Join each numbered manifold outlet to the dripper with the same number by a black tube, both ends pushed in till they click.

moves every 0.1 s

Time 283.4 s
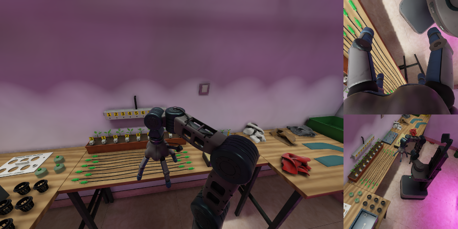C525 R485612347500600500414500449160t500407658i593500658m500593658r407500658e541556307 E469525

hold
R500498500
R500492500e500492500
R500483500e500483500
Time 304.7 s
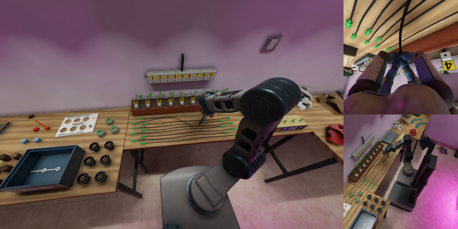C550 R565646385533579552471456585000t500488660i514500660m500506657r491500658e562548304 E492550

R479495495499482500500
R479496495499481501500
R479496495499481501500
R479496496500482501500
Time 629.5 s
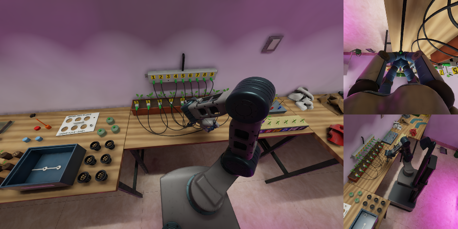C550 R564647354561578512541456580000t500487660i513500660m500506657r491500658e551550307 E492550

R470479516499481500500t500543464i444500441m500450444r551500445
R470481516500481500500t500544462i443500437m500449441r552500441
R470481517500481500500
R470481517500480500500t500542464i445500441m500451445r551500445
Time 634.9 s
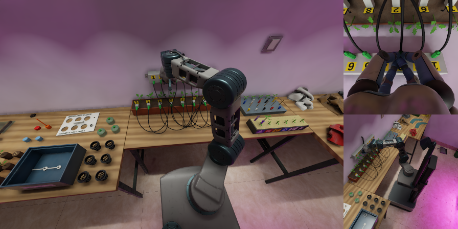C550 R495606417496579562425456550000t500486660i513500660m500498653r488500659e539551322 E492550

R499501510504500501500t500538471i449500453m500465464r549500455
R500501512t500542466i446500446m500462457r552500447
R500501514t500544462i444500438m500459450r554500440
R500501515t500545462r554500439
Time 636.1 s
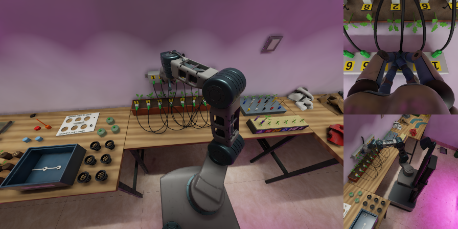C550 R495606419495578563425456549000t500486659i513500660m500496652r489500659e539551322 E492550

hold
hold
R501500504502500501500t500540467i448500446m500465460r550500448
R501500502t500519485i471500475m500490486r527500476
Rt500490496i507500495m500525503r491500496
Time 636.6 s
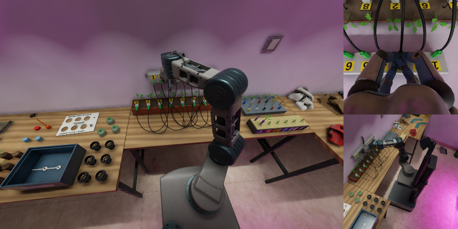C550 R495606418495577564425454548000t500485658i513500658m500496650r488500657e540551321 E492550

R501500501t500480498i522500498m500539506r477500499
R501499499t500477500i525500499m500537509
R501498498i519500501r477500503
R501491495t500495501i507500501m500516504r479500504
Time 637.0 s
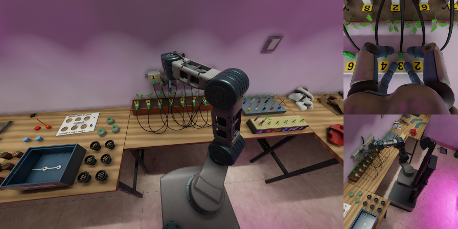C550 R495606417495577564426454549044t500463657i536500657m500526655r473500655e540551320 E492550

R502485488t500501501m500515504r481500504
R503487475m500513503r484500503
R504493462i499500500m500504501r494500501
R507497454m500498500r504500500
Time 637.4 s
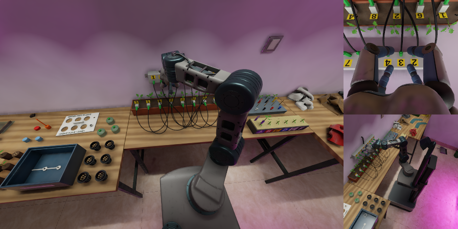C550 R497601405494576565426454548055t500465658i535500657m500539658r457500658e545548313 E492550

R512501451m500496499r508500499
R524503456
R536504465
R547505478r502500500
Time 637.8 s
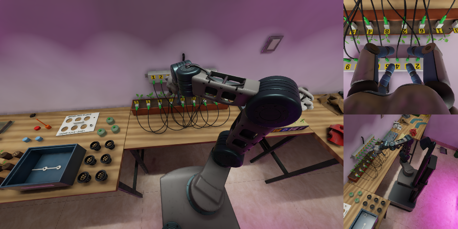C550 R508602388494576565426453548051t500465658i535500657m500535658r464500657e560546301 E492550

R552505488
R554504493
R555503494
R555503494
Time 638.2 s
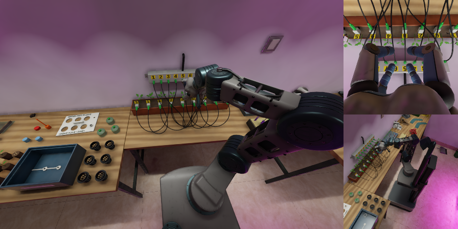C550 R531604385495576565426454548051t500465658i535500657m500535658r465500658e574547288 E492550

R554503495
R554504495
R554504495
R554503494
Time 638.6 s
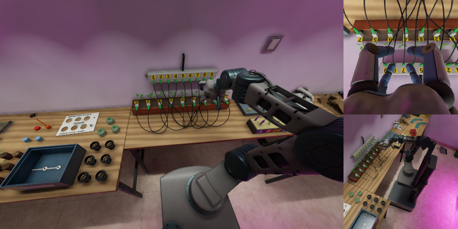C550 R555606382495576564425454548051t500465658i535500657m500535658r465500658e578548273 E492550

R553503495
R553503495
R552503495e497496494
R547503495
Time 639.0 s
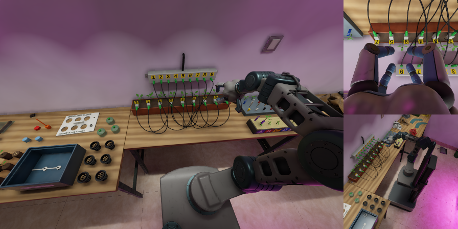C550 R577607380495577564425454549051t500465658i535500657m500535658r465500658e576547267 E492550

R540503496
R530502498
R521501498
R512501498
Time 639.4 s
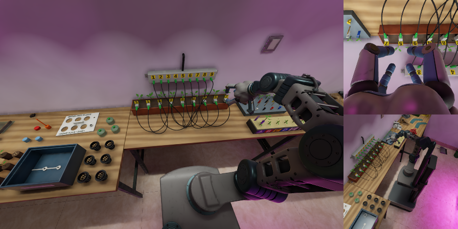C550 R589608379495576564425454548051t500465658i535500657m500535658r465500658e576546268 E492550

hold
hold
hold
hold
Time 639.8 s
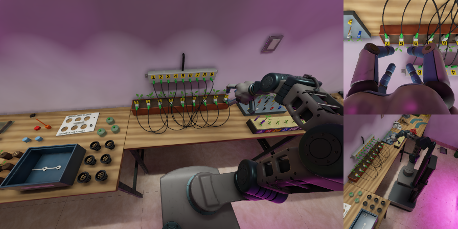C550 R589608379495576564425454548051t500465658i535500657m500535658r465500658e576546268 E492550

hold
R499500500
hold
hold
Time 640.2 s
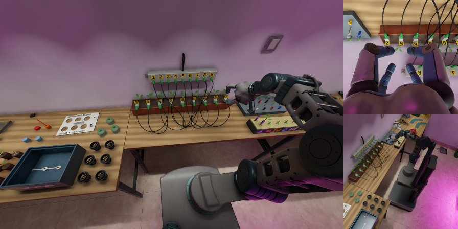C550 R589608379495576564425454549051t500465658i535500657m500535658r465500658e576546268 E492550

hold
hold
hold
hold
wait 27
done
